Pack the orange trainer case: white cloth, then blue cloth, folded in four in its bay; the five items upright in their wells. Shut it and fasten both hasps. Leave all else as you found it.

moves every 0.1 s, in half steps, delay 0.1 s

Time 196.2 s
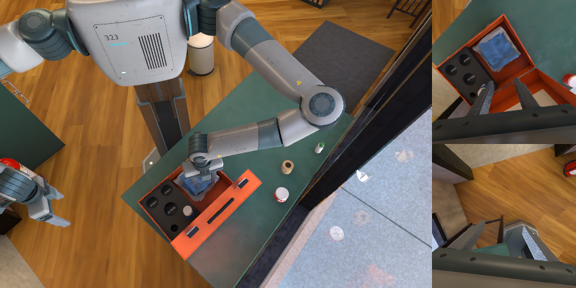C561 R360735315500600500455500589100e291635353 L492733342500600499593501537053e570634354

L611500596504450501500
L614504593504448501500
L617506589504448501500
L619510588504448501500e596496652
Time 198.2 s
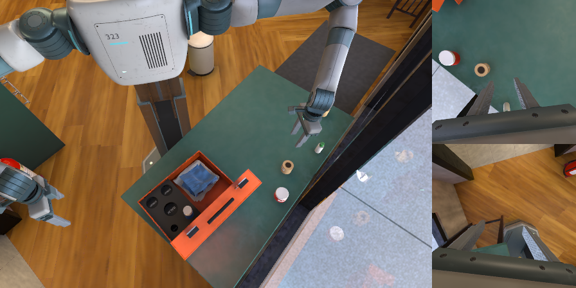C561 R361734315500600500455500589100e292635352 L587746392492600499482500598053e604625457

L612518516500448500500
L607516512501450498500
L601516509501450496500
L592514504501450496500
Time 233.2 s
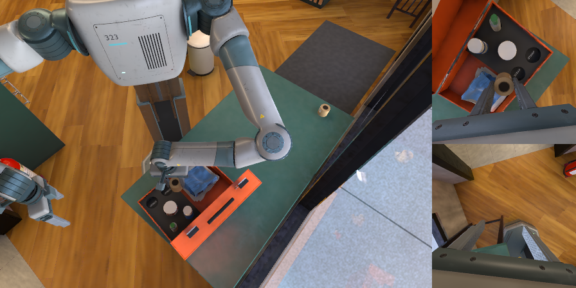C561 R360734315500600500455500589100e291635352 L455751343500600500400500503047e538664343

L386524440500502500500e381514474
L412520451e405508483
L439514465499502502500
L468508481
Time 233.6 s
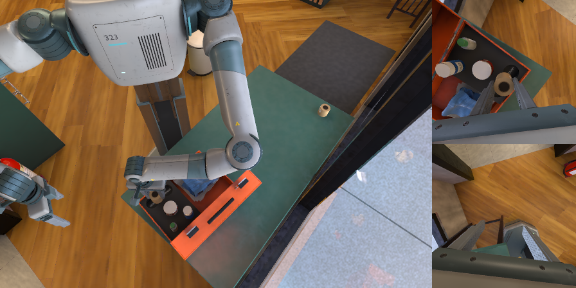C561 R360735315500600500455500589100e291635352 L436756333501600501400501504047e518667338

hold
hold
hold
hold
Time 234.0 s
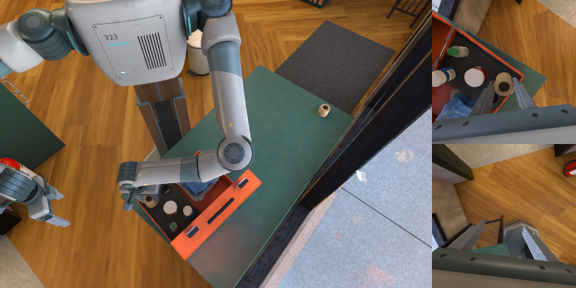C561 R360734315500600500455500589100e292635352 L432757331500600501400500505047e514668338

hold
L501506504
L503512505501500498500
L502518507
L503522505
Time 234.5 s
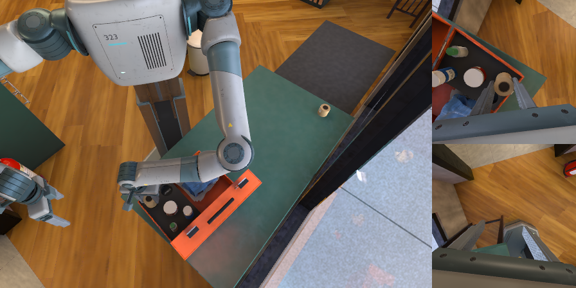C561 R360735315500600500455500589100e292635352 L432758331500600501400500505047e514669338

L501522502
L502524501
L501522502
L501520502
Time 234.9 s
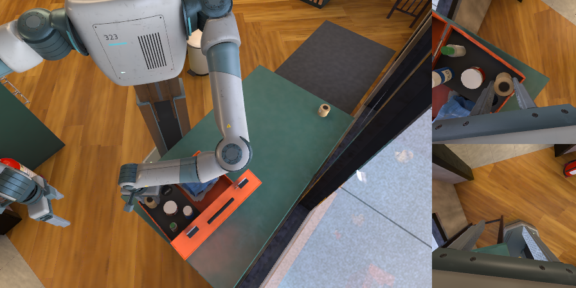C561 R360734315500600500455500589100e292635352 L432762331501600501400501505047e513671339

hold
hold
hold
hold
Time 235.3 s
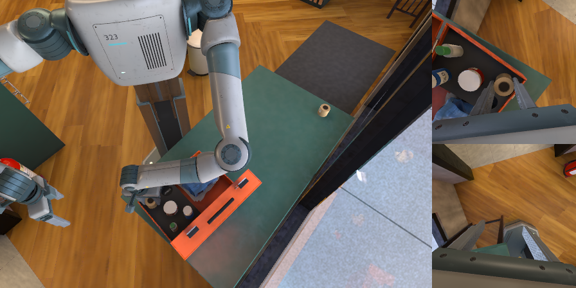C561 R360734315500600500455500589100e292635352 L432764331501600501400501505047e513672339

hold
L503498503
hold
hold
L503498503500500500513
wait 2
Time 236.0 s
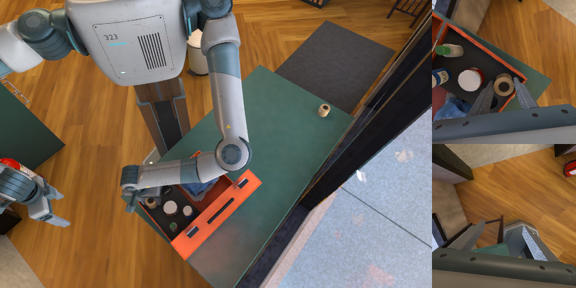C561 R360734315500600500455500589100e292635352 L432764331501600501400501505060e513672340

hold
L502492501
L501480502
L505456503502500501500
L512428509506500500500e515458481
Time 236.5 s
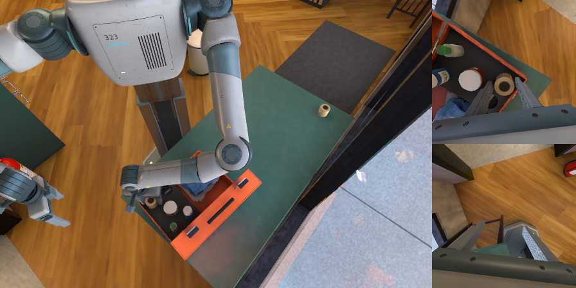C561 R360734315500600500455500589100e292635352 L432763331501600501400501505060e513672339

L534412520513500499500
L567414535516500500500
L598430551517498498515
L620450561516498500500
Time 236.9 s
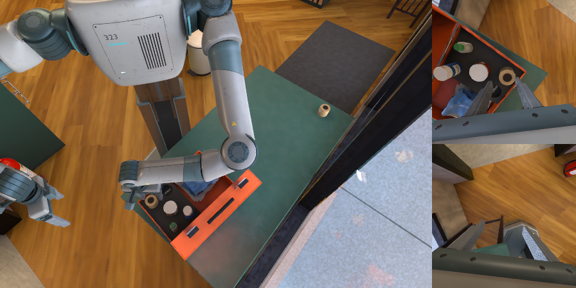C561 R360735315500600500455500589100e292635352 L436752333501600506400501505060e519665337

L629466566513498499500e623474529
L635478568513498499500
L635488569
L635494569509500498500
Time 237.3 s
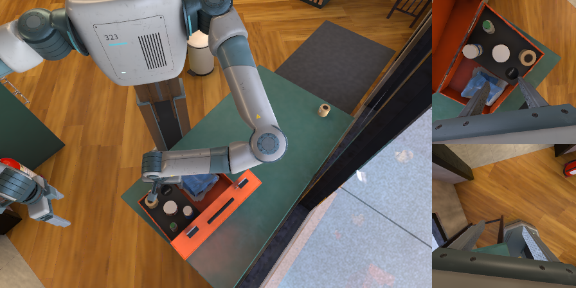C561 R361734315500600500455500589100e292635352 L456745343501599513400500504075e538661341

L634498571506500500500
L634502571506500500500e621480574
L634504571506498500500
L632506571
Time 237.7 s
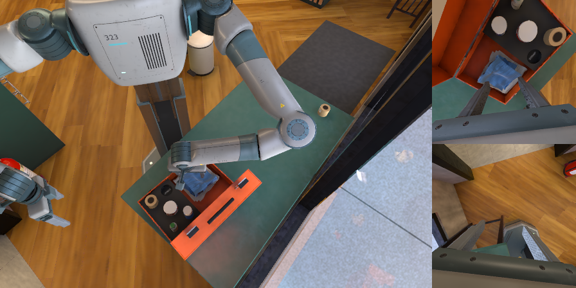C561 R360734315500600500455500589100e291635352 L477744354501599517400500504075e559659352

L632510571504498499500
L632512573504500499500
L632512573504500499500e600470612
L632514573504500499500e595464617
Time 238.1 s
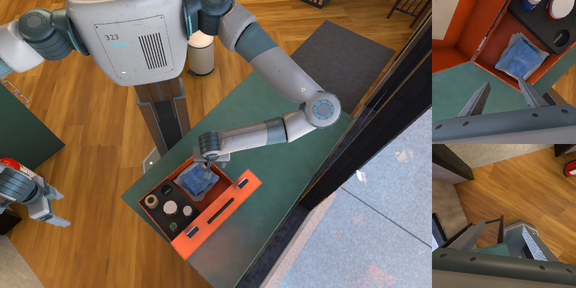C561 R360734315500600500455500589100e291635353 L500746366500598520400500503075e581654372

L630514572
L630514572502498499500
L629514574
L629514574
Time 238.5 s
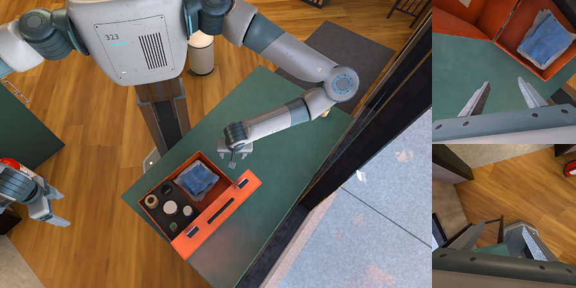C561 R361734315500600500455500589100e291635352 L519748376500598521400500502075e592650388

L629516576502500499500
L629516574e547450635
L629516574e535450630
L629514576
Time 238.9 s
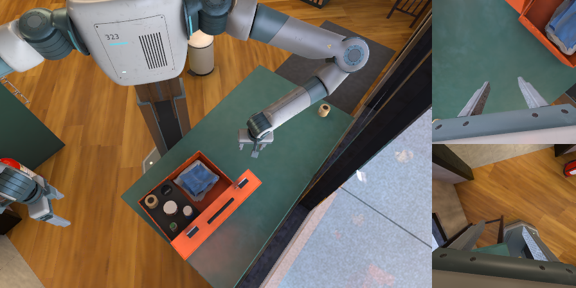C561 R361734315500600500455500589100e291635352 L539751387500598522400500502075e602643411

L627514576501498498500
L627512576
L627512576
L629512576
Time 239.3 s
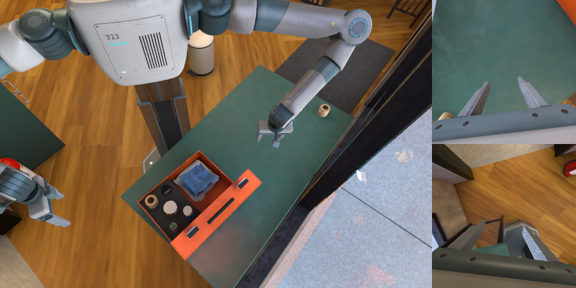C561 R361734315500600500455500589100e291635352 L559754399500597523400500502075e605635432

L626510578500500500500
L628508578
L626506578500498500500
L626506578
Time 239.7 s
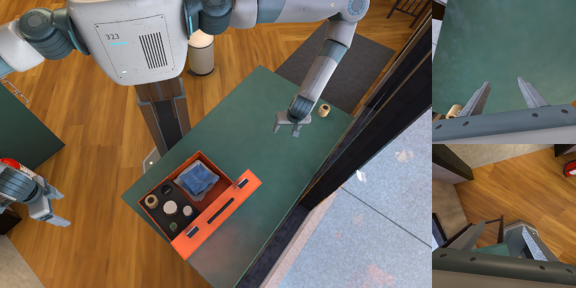C561 R361734315500600500455500589100e292635352 L582756413500597523400500501075e605627452

L626504578
Re501498498 L627502576e487478557
L628500578e486482550
L626498578e488486544
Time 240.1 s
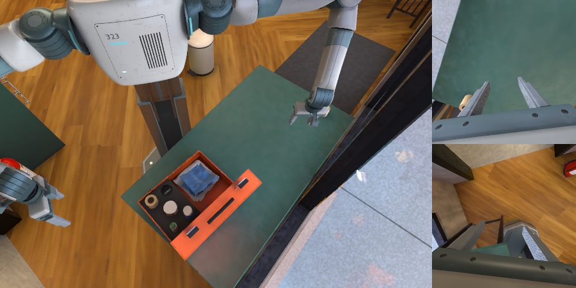C561 R361734315500600500455500589100e292635352 L600757423499597523400499500075e603623459

L626496579499498498500
L626494578
L622490576
L616488571
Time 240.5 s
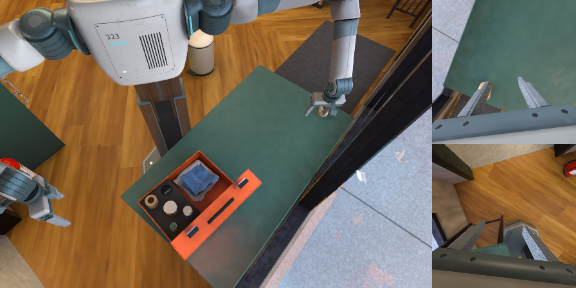C561 R361734315500600500455500589100e292635352 L620757436499597522400499500075e601621466

L595490561
L572492546501498498500
L546496531
hold
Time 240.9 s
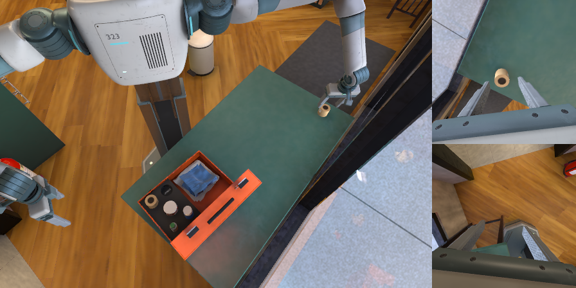C561 R361734315500600500455500589100e292635352 L637755446499598522400500499075e601621466

hold
hold
hold
hold
hold
